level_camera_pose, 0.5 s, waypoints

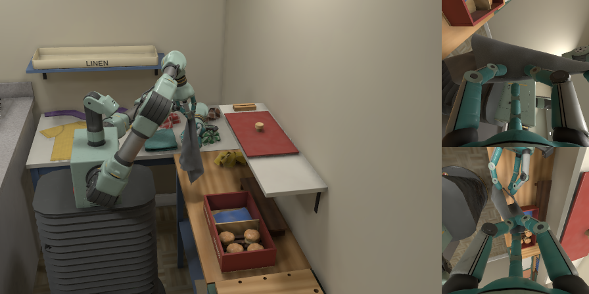R -97 751 1607, 25 96 11, 91 -19 -37, 0, tips 0 -4 147, 8 2 148, -6 6 148. L -87 905 1658, -9 17 -98, 48 -85 -20, 36, tips 0 26 147, 23 -13 146, -22 -13 147. Base. Camera 1156, 2 49 87, 100 -4 0
R476688652525596511591481463000t500500500i500500500m500500500 L478726665491517402548415480036t500500500i500500500m500500500 B500500500

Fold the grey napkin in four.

R476688652525596511591481463032t500524484i469485475m529481476 L482726659491518402548415480037t500501500i499500501m499499500
